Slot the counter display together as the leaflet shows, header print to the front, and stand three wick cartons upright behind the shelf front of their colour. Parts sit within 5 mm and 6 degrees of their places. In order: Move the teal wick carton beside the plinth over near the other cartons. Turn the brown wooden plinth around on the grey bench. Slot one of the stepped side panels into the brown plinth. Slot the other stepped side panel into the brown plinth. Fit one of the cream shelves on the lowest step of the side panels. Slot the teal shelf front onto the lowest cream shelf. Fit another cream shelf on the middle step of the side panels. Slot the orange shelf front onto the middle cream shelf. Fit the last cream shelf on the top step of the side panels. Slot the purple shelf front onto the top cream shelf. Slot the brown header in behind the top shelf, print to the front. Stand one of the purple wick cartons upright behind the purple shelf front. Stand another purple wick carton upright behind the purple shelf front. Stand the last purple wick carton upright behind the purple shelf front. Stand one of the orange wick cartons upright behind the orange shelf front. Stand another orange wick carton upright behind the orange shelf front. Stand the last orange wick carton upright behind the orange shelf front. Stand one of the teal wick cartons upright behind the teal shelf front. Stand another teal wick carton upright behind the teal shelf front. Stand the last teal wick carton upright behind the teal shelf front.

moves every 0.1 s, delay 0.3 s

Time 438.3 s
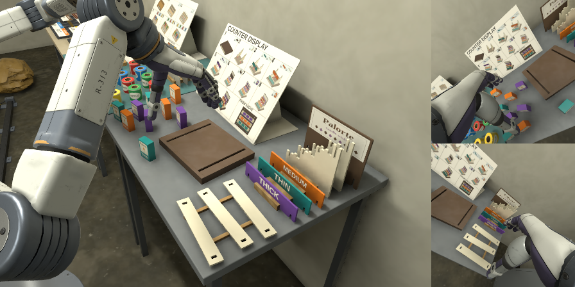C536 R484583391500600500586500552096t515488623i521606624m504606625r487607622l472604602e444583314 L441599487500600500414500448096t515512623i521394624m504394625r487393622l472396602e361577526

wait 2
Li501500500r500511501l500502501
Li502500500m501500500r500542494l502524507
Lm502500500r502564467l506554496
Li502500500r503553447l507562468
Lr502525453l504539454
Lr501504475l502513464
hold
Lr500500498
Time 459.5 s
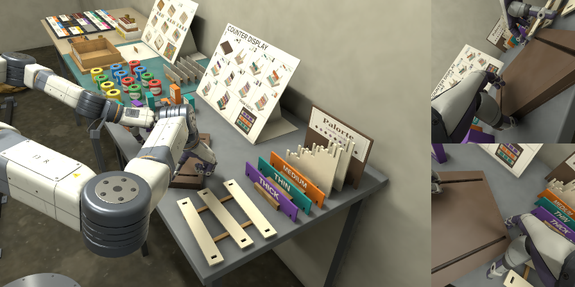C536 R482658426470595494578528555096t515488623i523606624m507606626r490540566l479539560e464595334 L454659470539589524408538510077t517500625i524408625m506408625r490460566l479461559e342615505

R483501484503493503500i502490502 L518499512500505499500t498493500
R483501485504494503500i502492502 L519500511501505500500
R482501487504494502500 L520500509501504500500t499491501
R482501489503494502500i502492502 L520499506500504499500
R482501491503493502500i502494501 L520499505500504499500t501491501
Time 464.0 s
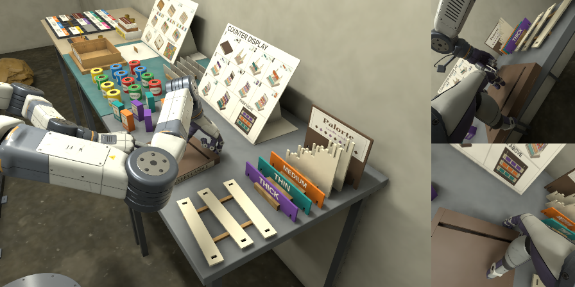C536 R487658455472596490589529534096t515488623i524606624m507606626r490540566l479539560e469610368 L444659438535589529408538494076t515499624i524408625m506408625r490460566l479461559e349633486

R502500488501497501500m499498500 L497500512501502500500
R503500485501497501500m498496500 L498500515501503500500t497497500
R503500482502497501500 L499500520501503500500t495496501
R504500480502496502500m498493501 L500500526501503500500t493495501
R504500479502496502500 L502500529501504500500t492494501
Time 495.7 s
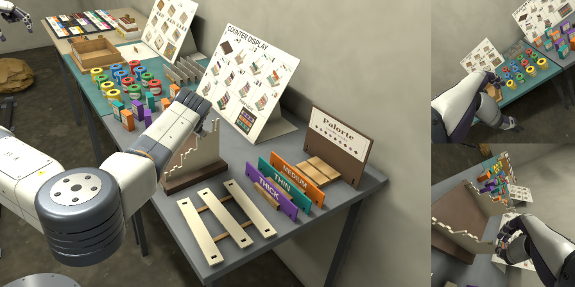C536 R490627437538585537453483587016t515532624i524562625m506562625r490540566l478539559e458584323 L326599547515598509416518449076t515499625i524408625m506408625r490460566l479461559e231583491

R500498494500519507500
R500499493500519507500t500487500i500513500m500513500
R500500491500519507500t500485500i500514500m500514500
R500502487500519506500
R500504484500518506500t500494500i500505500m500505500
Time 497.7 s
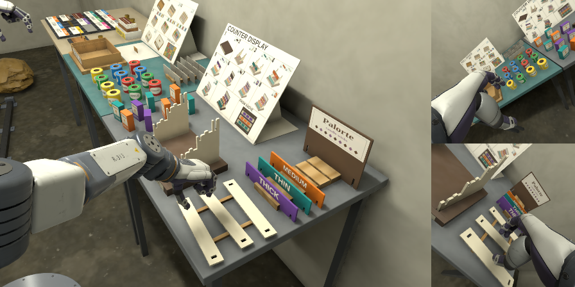C536 R489647393516599495575491566045t515517624i524576625m506577625r490540566l478539559e441565307 L326599547515598509416518449076t515499625i524408625m506408625r490460566l479461559e231583491

R501510490499510504500
R501506494500506502500
hold
hold
hold
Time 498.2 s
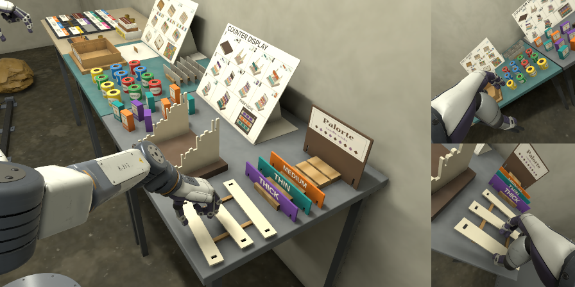C536 R489654385504600492590500543045t515517624i524576625m506577625r490540566l478539559e442567308 L326599547515598509416518449076t515499625i524408625m506408625r490460566l479461559e231583491

R500503500
R500508501
R501515501
R501519502
R501516501
R500511500
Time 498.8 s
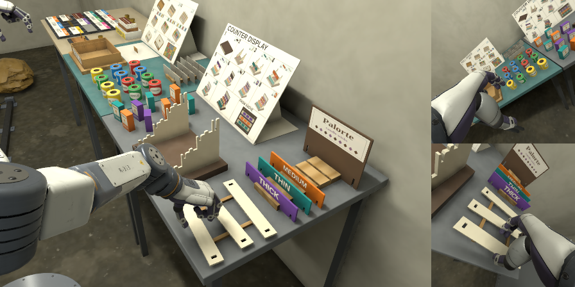C536 R490656385504600492591500542045t515517624i524576625m506577625r490540566l478539559e443568308 L326599547515598509416518449076t515499625i524408625m506408625r490460566l479461559e231583491

R500505500
Rt500505500i500495500m500495500
R500500499
R501500498t500505500i500495500m500495500
Rt500504500i500495500m500495500
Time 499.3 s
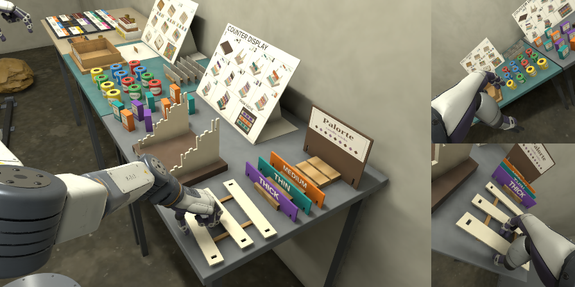C536 R490663385504600492591500542045t515517624i524576625m506577625r490540566l478539559e446571310 L326599547515598509416518449076t515499625i524408625m506408625r490460566l479461559e231583491

Rt500503500i500495500m500495500
Rt500503500i500495500m500495500
Rt500502500i500499500m500499500
Rt501509498i499497499m500497498r500500498l501500499
Rt502516496i499494498m500495497r500500497l501500497
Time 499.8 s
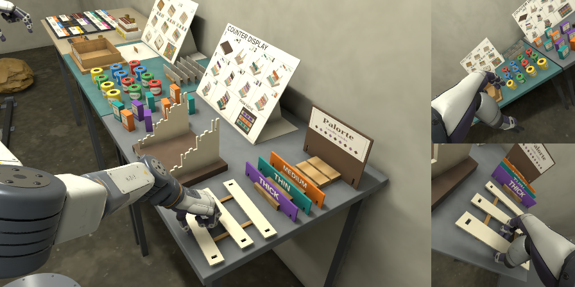C536 R490663385504600492591500542032t515522624i524569625m506569625r490540566l478539559e446570310 L326599547515598509416518449076t515499625i524408625m506408625r490460566l479461559e231583491

Rt502518496i499493498m499493497
Rt501517496i499491498m499492498r500500497
Rr500500497l501501497
Rt501516496
R500497500r500500497
R500493500r500500497l500500498
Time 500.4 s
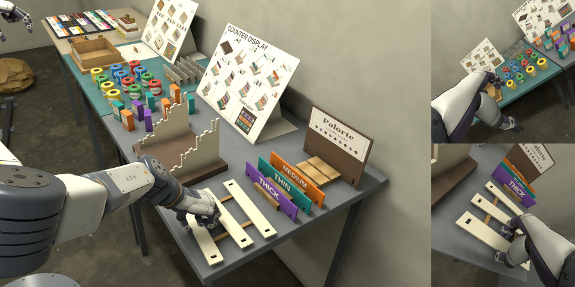C536 R490663385504600492591500542029t515524624i523568625m506569625r490540563l479539557e446570310 L326599547515598509416518449076t515499625i524408625m506408625r490460566l479461559e231583491

R500487500
R500483500
R500485500r500501498l500501498
R500489500
R500494500
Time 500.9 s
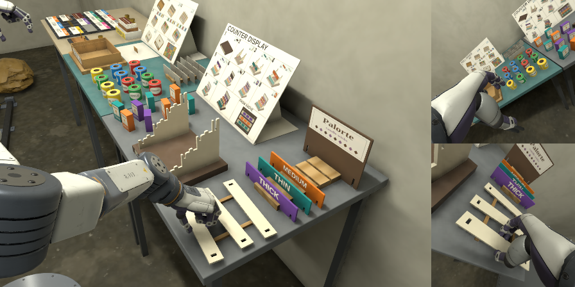C536 R490660385504600492591500543029t515524624i523568625m506568625r490540559l479540553e445569309 L326599547515598509416518449076t515499625i524408625m506408625r490460566l479461559e231583491

R500498500500500501500t501516496r499501499l500501499
hold
hold
Rr500502499
R499498502
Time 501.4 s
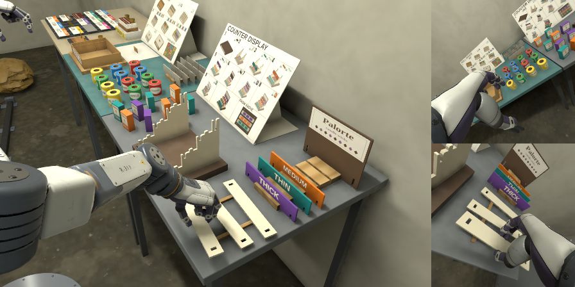C536 R490655385504600492591500542029t515524624i523568625m506568625r490541557l479541551e443567308 L326599547515598509416518449076t515499625i524408625m506408625r490460566l479461559e231583491

R496496506
R491490514500499500500
R486484522
R481480530500498500500
R477479537500498500500
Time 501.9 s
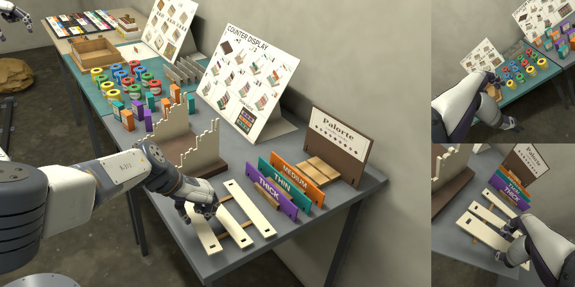C536 R489654386503600492590500543029t515524624i523568625m506568625r490543556l478542551e443567308 L326599547515598509416518449076t515499625i524408625m506408625r490460566l479461559e231583491

R475480542500497500500
R474484545500497500500
R474488545500496500500
R473490546500496500500
R473491546500497500500
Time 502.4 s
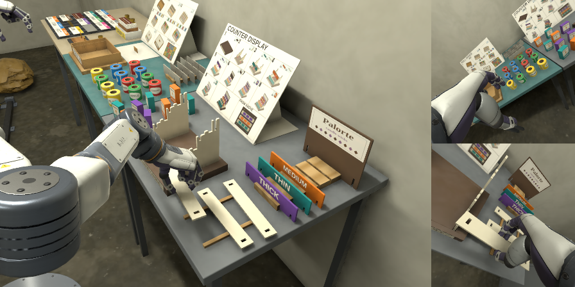C536 R478644403504600492589500546029t515524624i523568625m506568625r490543556l478542551e450574313 L326599547515598509416518449076t515499625i524408625m506408625r490460566l479461559e231583491

R473492546500497500500e527538553
R475496547500496500500t500516496m500492497e523532556
R477500549500496500500e518531561
R483508545500497500500
R490516538500497500500
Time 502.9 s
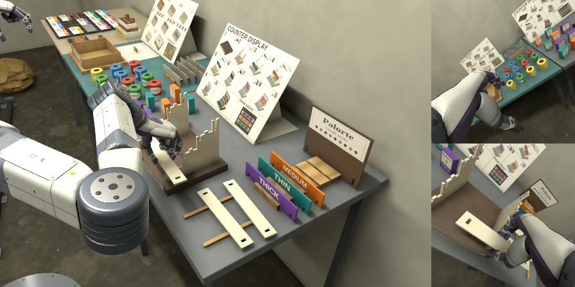C536 R465640426505600493586500551029t515524624i523568625m506568625r490543556l478542551e464593334 L326599547515598509416518449076t515499625i524408625m506408625r490460566l479461559e231583491

R497519526
R501517514
R503511505
R502505501
R501501500
